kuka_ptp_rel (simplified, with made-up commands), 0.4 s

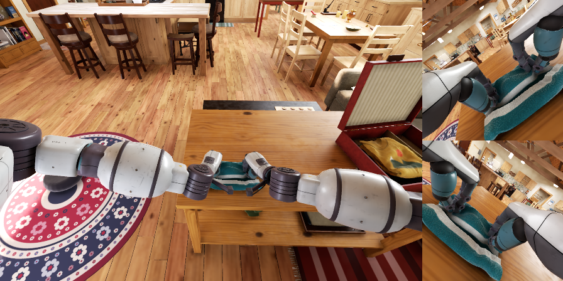R joints 72 57 -85 121 2 -55 80, 643 -160 808, 28 6 -96, 94 18 28, 1, tips 22 53 153, 29 74 155, 6 74 152. L joints 97 33 -113 116 5 -69 101, 651 -17 808, 28 -6 -96, -94 20 -29, 0, tips 20 -50 153, 31 -60 154, 4 -65 155. Torso joints 483. Base. Head 0 45. Camera 194 0 1449, 71 0 -71, 0 -100 0

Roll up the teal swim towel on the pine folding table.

R: PTP_REL {A1 0.88, A2 0.21, A3 0.21, A4 0.45, A5 2.27, A6 -0.33, A7 -1.06}
R: GRIP(76.4)
R: SET_thumb({thumb_x -4.3, thumb_y -80.8, thumb_z 16.1})
R: SET_index({index_x 1.0, index_y 62.4, index_z 9.1})
R: SET_middle({middle_x -0.6, middle_y 42.0, middle_z 5.1})
L: PTP_REL {A1 0.65, A2 0.25, A3 0.46, A4 0.55, A5 1.88, A6 0.15, A7 -0.81}
L: GRIP(74.9)
L: SET_thumb({thumb_x -2.7, thumb_y 74.1, thumb_z 16.2})
L: SET_index({index_x 2.3, index_y -70.7, index_z 10.4})
L: SET_middle({middle_x -1.0, middle_y -55.5, middle_z 5.6})
